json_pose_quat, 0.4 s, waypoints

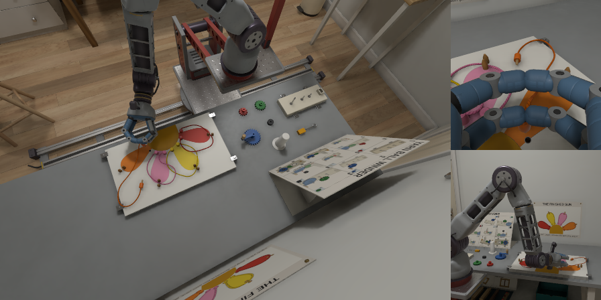R 540 -531 84, 84 -44 -31, -47 -88 0, 0, tips 18 -5 131, 18 5 132, -18 6 131, -18 -8 131. Base. Camera 891 -418 790, -27 22 -94, 42 90 9
{"arm": {"position": [0.540, -0.531, 0.084], "rotation": [0.142, 0.786, -0.194, 0.570], "gripper": 0.000, "thumb": [0.018, -0.005, 0.131], "index": [0.018, 0.005, 0.132], "middle": [-0.018, 0.006, 0.131], "ring": [-0.018, -0.008, 0.131]}, "base": [0.000, 0.000, 0.000]}

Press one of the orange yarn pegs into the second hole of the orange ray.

{"arm": {"position": [0.534, -0.532, 0.079], "rotation": [0.144, 0.784, -0.193, 0.572], "thumb": [0.018, 0.002, 0.127], "index": [0.018, -0.005, 0.125], "middle": [-0.018, -0.005, 0.125], "ring": [-0.018, 0.002, 0.125]}}
